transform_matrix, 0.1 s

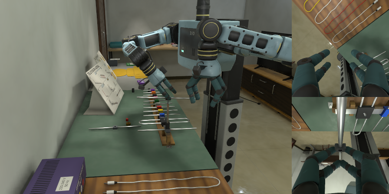R 270 119 241, -61 20 -77, -28 -96 -3, 17, tips 19 -17 130, 19 17 131, -19 5 127, -19 -5 127. L 294 409 313, -2 1 -100, 56 -83 -1, 50, tips 19 33 131, 19 -33 131, -19 -33 131, -19 33 131. Base. Camera 734 1026 579, -34 -88 -33, -93 36 -1
right matrix: 0.741 -0.284 -0.609 0.270 -0.201 -0.959 0.202 0.119 -0.641 -0.028 -0.767 0.241; gripper: 0.017; thumb: 0.019 -0.017 0.130; index: 0.019 0.017 0.131; middle: -0.019 0.005 0.127; ring: -0.019 -0.005 0.127
left matrix: 0.828 0.561 -0.016 0.294 0.561 -0.828 0.006 0.409 -0.010 -0.014 -1.000 0.313; gripper: 0.050; thumb: 0.019 0.033 0.131; index: 0.019 -0.033 0.131; middle: -0.019 -0.033 0.131; ring: -0.019 0.033 0.131
base: 0.000 0.000 0.000

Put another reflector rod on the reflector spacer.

right matrix: 0.740 -0.283 -0.610 0.270 -0.201 -0.959 0.201 0.119 -0.642 -0.026 -0.766 0.236; gripper: 0.002; thumb: 0.019 0.005 0.120; index: 0.018 -0.017 0.112; middle: -0.019 -0.015 0.114; ring: -0.019 0.015 0.114
left matrix: 0.828 0.561 -0.017 0.294 0.561 -0.828 0.007 0.409 -0.010 -0.015 -1.000 0.313; thumb: 0.019 0.034 0.131; middle: -0.019 -0.032 0.131; ring: -0.019 0.032 0.131
